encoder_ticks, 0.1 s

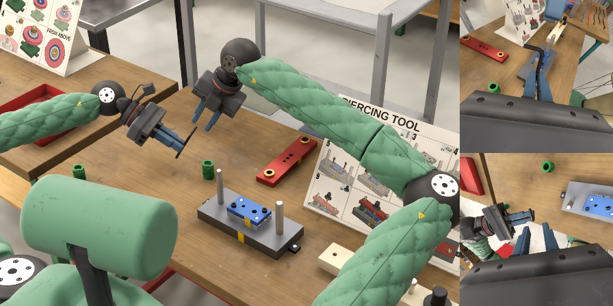R joints 97 14 -74 96 -73 79 73, 674 236 271, -9 48 -87, 17 -86 -48, 26. L joints 83 78 -74 119 -46 53 -49, 660 301 190, 18 -85 -50, -98 -20 0, 6. Torso joints 543. Camera -406 -550 1149, 67 45 -59, 52 -85 -4
3156,2209,1205,3141,1217,2942,2882,26,2988,2940,1210,3401,1528,2651,1488,6,543

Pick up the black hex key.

3144,2193,1203,3130,1211,2928,2874,26,2989,2940,1211,3403,1526,2650,1490,0,543
